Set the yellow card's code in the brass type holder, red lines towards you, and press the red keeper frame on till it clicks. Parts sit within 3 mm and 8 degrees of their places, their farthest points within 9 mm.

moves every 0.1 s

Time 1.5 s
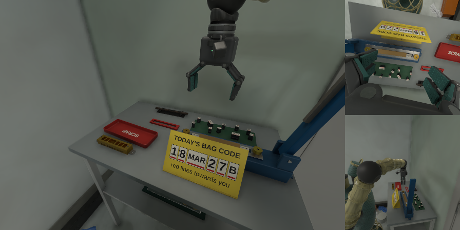C531 R528540347500600500415500553112e597471248 E532531

hold
R500499500
R500496500e500496500
R499492500e500492500
R499489500e500488500
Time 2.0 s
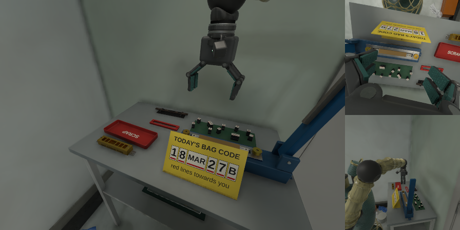C531 R528540347500600500415500553112e597470248 E532531

R500486500e500485500
R500482500e500482500
R500479500e500480500
R499476500e499478499
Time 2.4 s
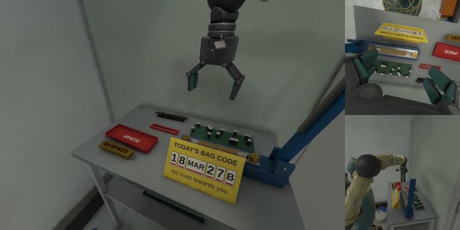C531 R528540347500600500415500553112e597470248 E532531

R499475500e499478499
R500476500e500479499
R500479500e500480500
R500480500e500480500
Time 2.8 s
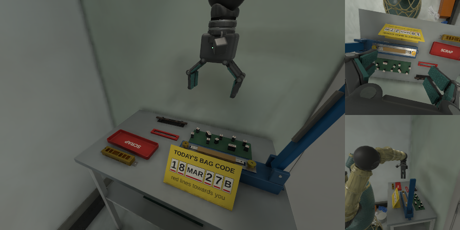C531 R528538347500600500415500553112e597469248 E532531

R499480500e500480500
R500479500e500479500
R500478500e500479500
R500479500e500479500
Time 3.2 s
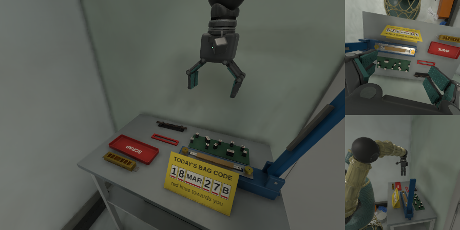C531 R528538347500600500415500553112e596470248 E532531

R500479500e500479500
R500480500e500479500
R499480500e500479500
R499479500e500479500
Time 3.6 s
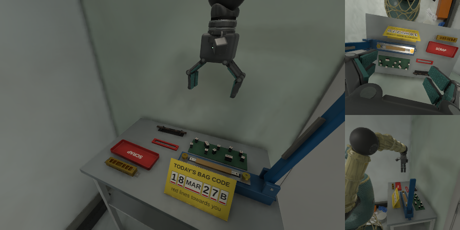C531 R528538347500600500415500553112e596470248 E532531

R500479500e500479500
R500480500e500479500
R500479500e500479500
R500479500e500479500
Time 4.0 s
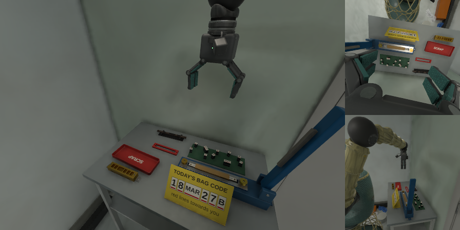C531 R528538347500600500415500553112e596470248 E532531

R499480500e500479500
R499479500e500479500
R500478500e500479500
R500479500e500479500
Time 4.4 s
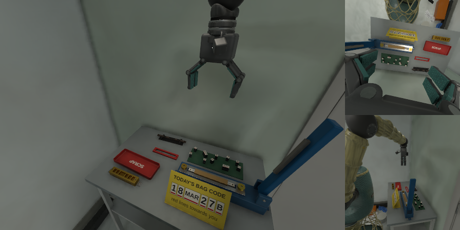C531 R528538347500600500415500553112e596470248 E532531

R500479500e500479500
R500479500e500479500
R500479500e500479500
R499479500e500479500
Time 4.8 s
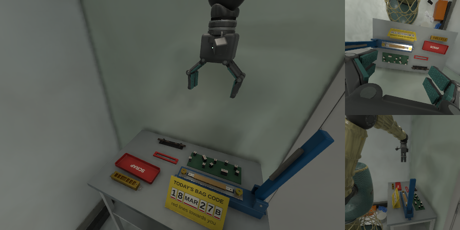C531 R528538347500600500415500553112e596469248 E532531

R499478500e500479500
R500480500e500479500
R500479500e500479500
R500478500e500479500
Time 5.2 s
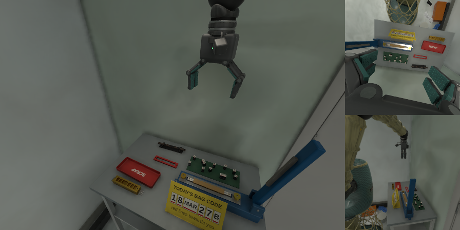C531 R528538347500600500415500553112e596470248 E532531

R499479500e500480500
R499481500e500480500
R500482500e501480500
R500483500e501480501
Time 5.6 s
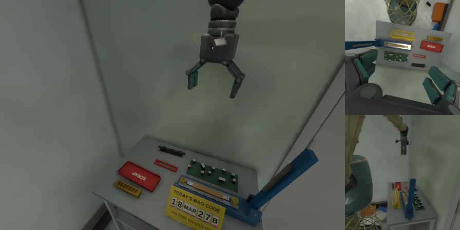C531 R528539347500600500415500553112e596470248 E532531

R500486500e502481501
R500490500e501487501
R500493500e500493500
hold
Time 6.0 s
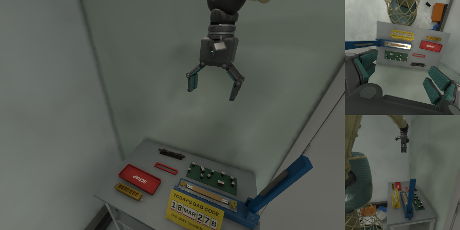C531 R528540347500600500415500553112e597471248 E532531

hold
hold
B500500503
B498500512
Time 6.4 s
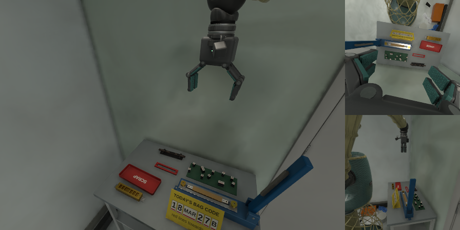C531 R528540347500600500415500553112e597471248 E532531

B496500526
R497500500 B494500540
B493500552
B492500561
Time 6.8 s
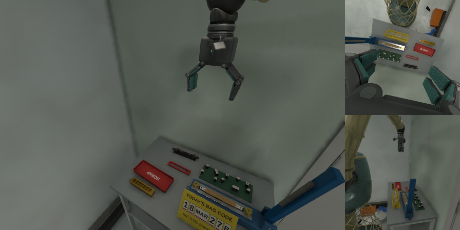C531 R527540347500600500415499553112e598470246 E532531

B490499568
R499499500 B489499574
B489499575
B490499574
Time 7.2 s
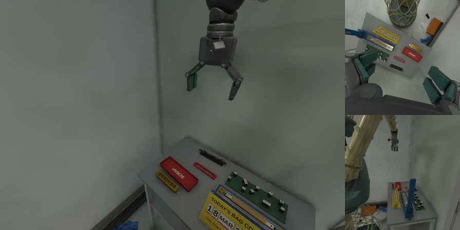C531 R527540347500600500415500553112e598470246 E532531

B490499571
B490499565
B491499558
R500499499 B494500547
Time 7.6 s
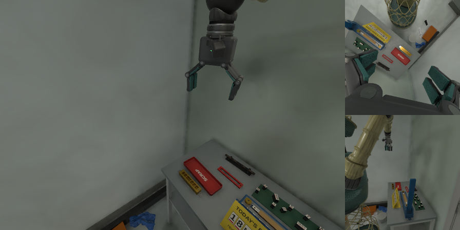C531 R527540347500600500415500553112e597470247 E532531

B495500535
B497500521
R501500499
R501499499
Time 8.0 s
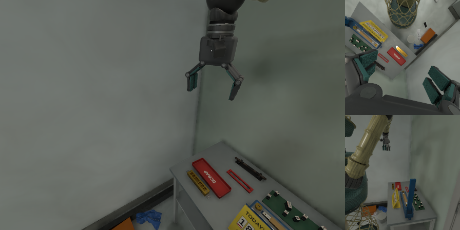C531 R527540347500600500415500553112e596470248 E532531

hold
R501500500
hold
hold
E497502
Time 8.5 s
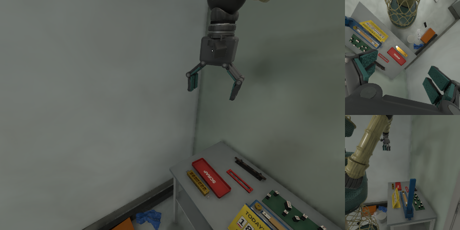C531 R528540347500600500415500553112e597470248 E532531

E479511
E449527
E417544
E396556
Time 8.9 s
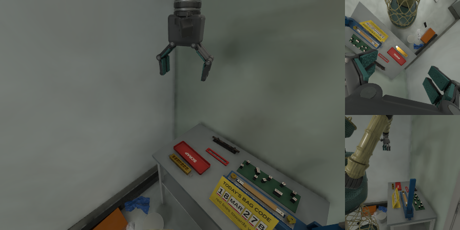C538 R500537351500600500405500532112e590468270 E519538

E394557
E413547
E446529
hold
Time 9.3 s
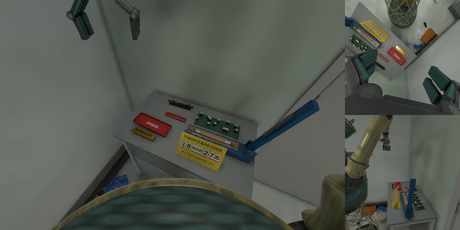C549 R457533346500600500400500497112e569464301 E499549

hold
hold
hold
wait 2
R506506502500501500500
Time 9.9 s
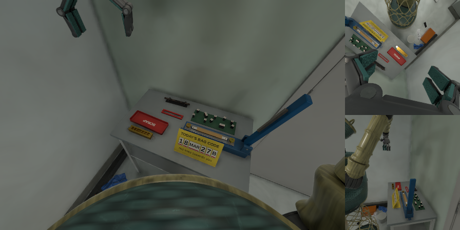C549 R455533345500600500400500496112e568464302 E498549

R513513505500503500500
R521520509500505500500
R527526512500506500500e520506504
R532531513500506499500e523507505
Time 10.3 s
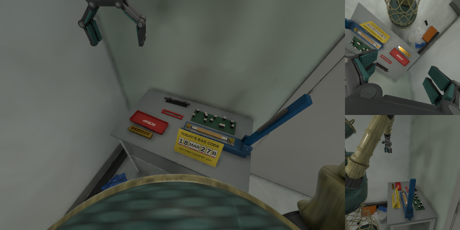C549 R464541349500600500400500502112e574465303 E498549

R534532514500507500500e524507504
R534533514500507500500e524507503
R534533513500507500500e522508503
R534533514500507500500e522509503
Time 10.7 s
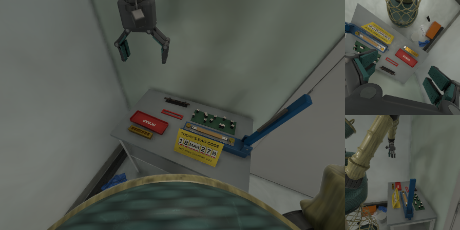C549 R478556355500600500401500512112e585469305 E498549

R534532514500507499500e521509503
R535533514500507499500e520509503
R534533514500507500500e520509503
R534533514500508500500e519510504
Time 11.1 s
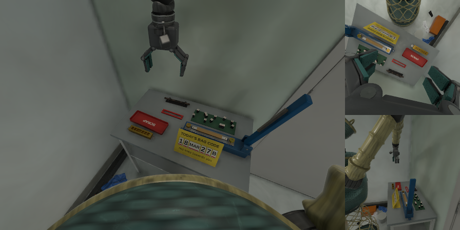C549 R492569360500600500402500522112e594473306 E498549

R535534514501508499500e518510504
R534534515501507499500
R533532514500507500500
R531530513500507500500e516511504
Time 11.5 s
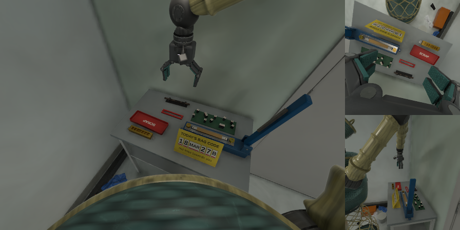C549 R508585367500600500406500534112e602477308 E498549

R528527511500506499500e514510504
R521520508500504499500
R513512505501503500500
R506505502
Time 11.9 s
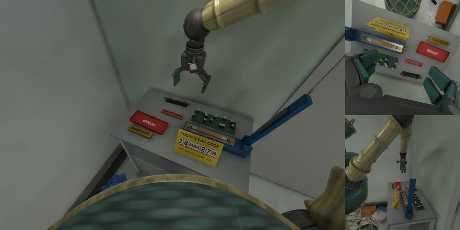C549 R518594371500600500408500540112e606481310 E498549

hold
hold
hold
R499500500
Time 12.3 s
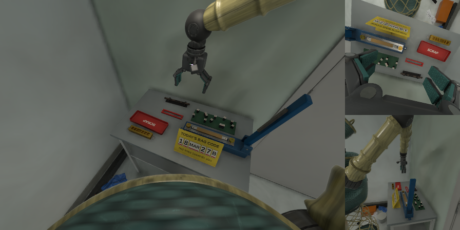C549 R518595371500600500409500540112e607481310 E498549

hold
R499500500
hold
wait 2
R504502503500501500460
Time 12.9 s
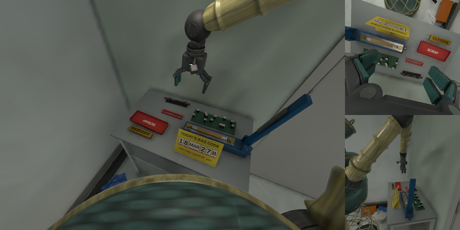C549 R518595371500600500409500541112e606481310 E498549

R509506508500501500460
R514510512500502500460
R517512515500503500460e508509506
R515509512500503500460e507508505
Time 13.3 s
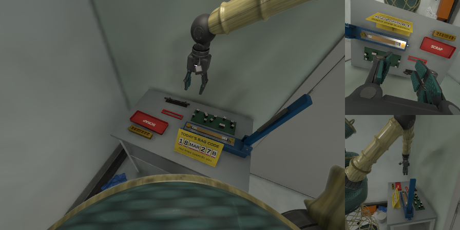C549 R525599377499600500410500544050e609484311 E498549

R510506508500502499469e504505503
R504502504e501502501
hold
R500500500
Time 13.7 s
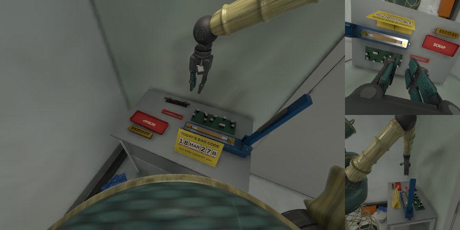C549 R527600378500600500411500545026e610485312 E498549

hold
hold
hold
R499500500
R501504502499501501500e496499501
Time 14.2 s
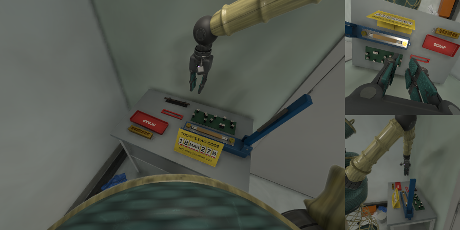C549 R527600379500600500411500545026e610485312 E498549

R506511506497502501500e491497504
R511518510496503501500e484496507
R515524515495503501500e478495509
R521527520496505501500e473495510
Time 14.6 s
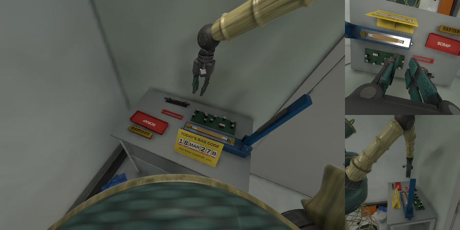C549 R532609384498600493413502549026e604484315 E498549

R527528524497506501500e469494510
R532525528499507500500e467494510
R536521531502507499500e466494509
R538516531504506499500e468494508
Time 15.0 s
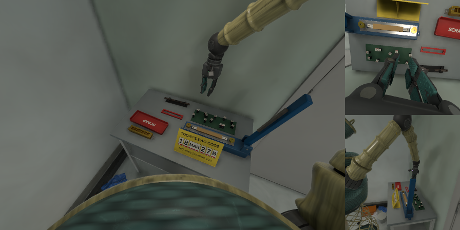C549 R547620396497600493418502557026e591481319 E498549

R537510529505505498500e470494506
R533505525505505498500e474495505
R525502519505504498500e480497503
R516500512e487498501
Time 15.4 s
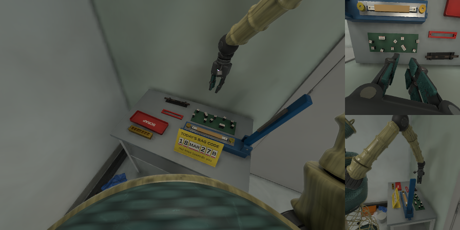C549 R559622405499600498422500562026e581480322 E498549

R507499505502500498500e492499500
R501499500501500499500e497499500
R499500499
hold
R500500500500500500497
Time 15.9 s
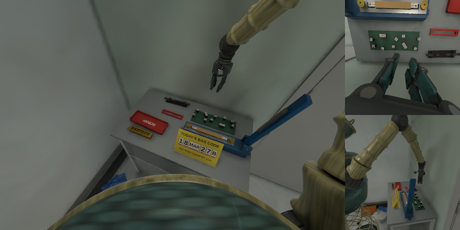C549 R561622407500600500422500563026e579480322 E498549

R501502499499497500500
R502505497498494501500
R505510496497490502500
R507513496496487502500
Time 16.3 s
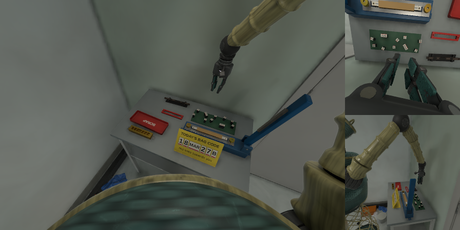C549 R562624406499600497417500556023e583482323 E498549

R508515495496485503500
R508516494495483503500
R509516494495482502500
R509516495495482501500
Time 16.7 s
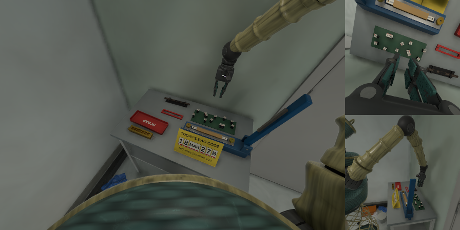C549 R566631404497599490406500533023e593489327 E498549

R509516494496482500500
R510516493497483500500e513514507
R510516493497483499500e511514507
R510516493496482498500
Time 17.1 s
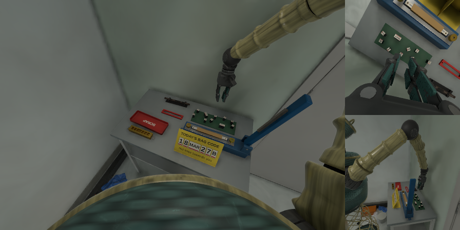C549 R570638401500599483400502507023e598496330 E498549

R510516494496482498500
R510516494496483498500
R511515494495483497500
R511515494494483497500
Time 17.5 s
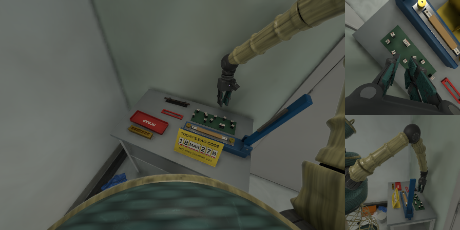C549 R575645398509597478402504481023e598501334 E498549

R511515495494483497500
R511516495494483496500
R511515495494482496500e495512511
R510514495493482496500
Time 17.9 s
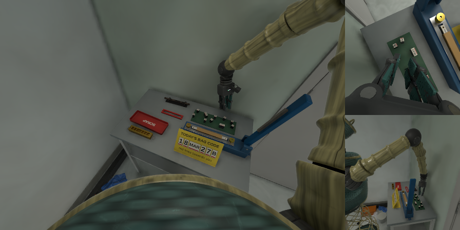C549 R580652396520594473411506455023e597506339 E498549

R511515496493483496500
R511515497493483497500
R511514497493484497500
R510514497493485497500
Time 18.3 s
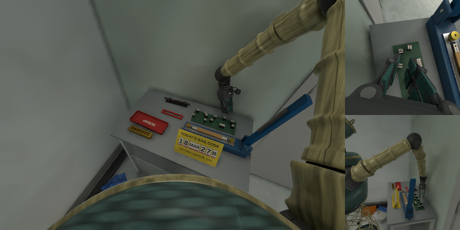C549 R585659395532590469425504434023e593511343 E498549

R507512498495489498500
R505508499497492498500
R503504498498496499500
hold
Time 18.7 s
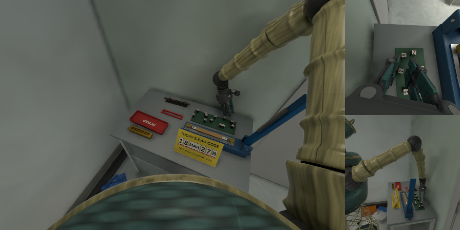C549 R587663394538587469434501425023e591515346 E498549

R500499500500500500500
hold
hold
hold
R498504498500501500500
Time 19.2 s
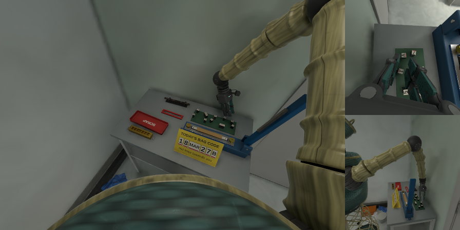C549 R587663394538587468435501424023e591515346 E498549

R497510497500502500500e500508504
R498514498500502499500e500511506
R499516499500502499500
R499515499500501500500
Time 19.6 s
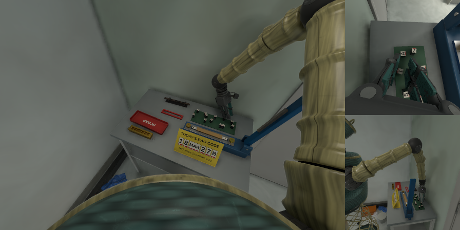C549 R587668393538587467432502426023e591519348 E498549

R499512500
R500507500
R500504499
hold
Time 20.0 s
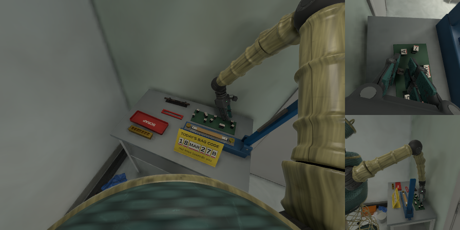C549 R587672393537587467432501426023e590521350 E498549

hold
R500499500500500500487
R500500500
hold
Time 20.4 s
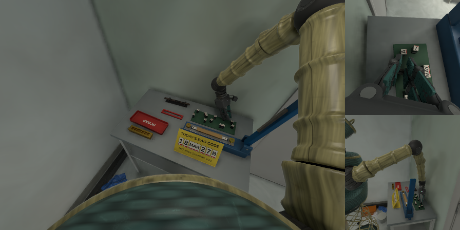C549 R587672393537587467432501426015e590521350 E498549

hold
hold
R499500500500500500495
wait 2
R500490500
R499480499500501501500
